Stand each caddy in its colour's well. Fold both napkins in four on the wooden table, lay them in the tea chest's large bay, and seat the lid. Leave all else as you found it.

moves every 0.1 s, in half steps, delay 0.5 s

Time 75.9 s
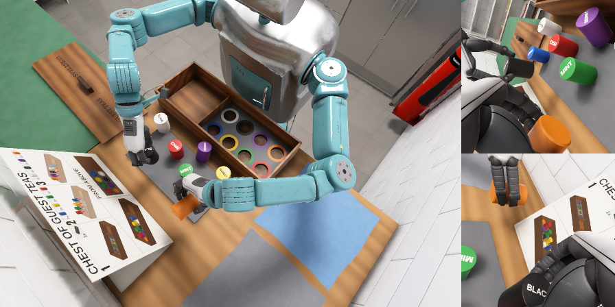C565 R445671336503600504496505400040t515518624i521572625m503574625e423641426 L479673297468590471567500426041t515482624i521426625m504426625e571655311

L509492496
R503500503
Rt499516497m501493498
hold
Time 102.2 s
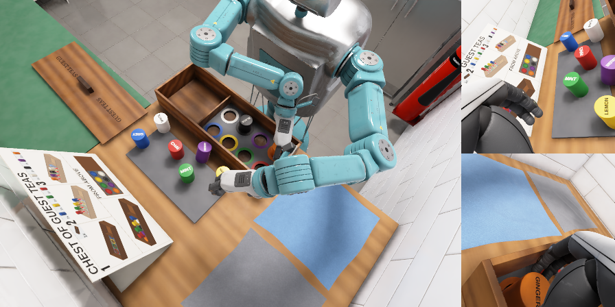C565 R547694350504600503479503402050t515514624i522579626m505579625e484641406 L507664302500600500599500487065t515493624i521413625m504413625e590645320

R443446519496482506500e445452544 L494510520
R431458522497482503500t500498500i500502500m500502500e436474548 L492510521500502500500
R428476521498486501500e432492550 L494510520500504500500
R430488520500488500500t500498500e438504547 L494510522500506500500
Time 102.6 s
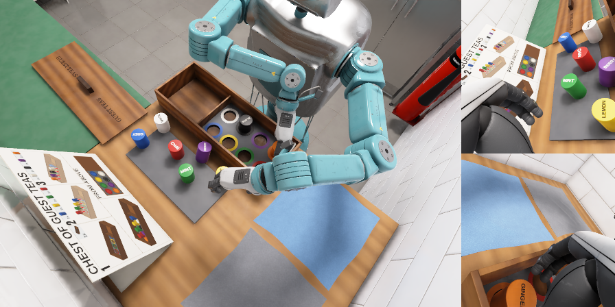C565 R544684351503600502481502402051t515514624i521580626m504580626e482634408 L506665305500600500599500487065t515493624i521413625m504413625e591646320

R431494522501488502500i500501500m500501500 L494508522500506500500
R429494522501490502500i500502500m500501500 L494508522500508500500
R425496522502490499500t500499500m500501500 L493508523500508500500
R422496521502490499500t500498500m500502500 L492510521502508499500
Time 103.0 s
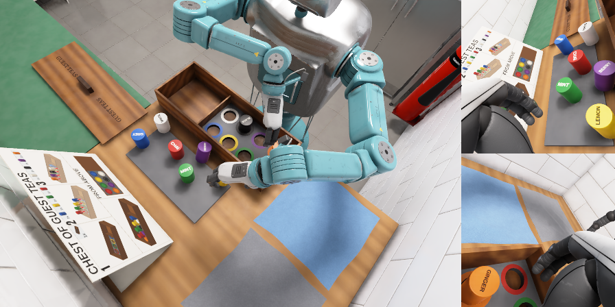C565 R531675355500600499493499400055t515512624i521582626m504582625e469627418 L505667309500600500599500486065t515493624i521413625m504413625e591647320

R421498524500492500500 L492510521500508500500
R421498524500492500500i500501500 L494510520500508500500
R421496524500492500500e463510564 L495508519500508500500
R420498522500492500500t500499500i500502500m500501500 L495510518500508500500
